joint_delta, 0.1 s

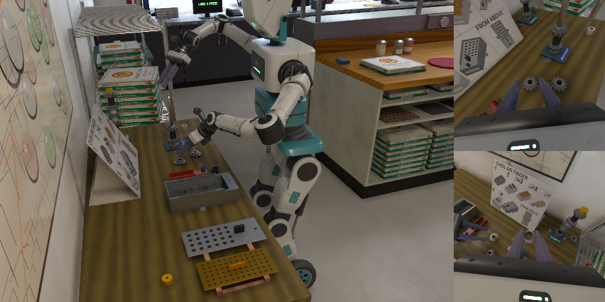R joints 126 54 -117 115 -95 45 36, 560 -153 310, 62 36 -70, 50 -86 0, 27. L joints 64 52 -88 117 -136 41 35, 500 83 75, 50 -49 -71, -70 -71 0, 50. Torso joints 376. Base. Camera 583 1548 818, -16 -87 -46, -98 20 -3

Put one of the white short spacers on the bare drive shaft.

R505479501534485495539473 L499499500499498500501500 T501 B500500500
